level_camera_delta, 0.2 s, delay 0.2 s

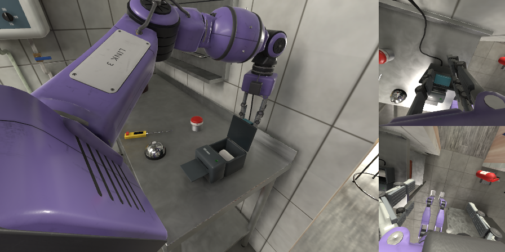R 405 165 173, 0 100 0, 53 0 -85, 128. L 221 317 524, -3 100 -2, 85 2 -52, 39. Camera 491, 0 56 83, 100 0 0

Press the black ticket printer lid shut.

R500500500 L482492490508500488490
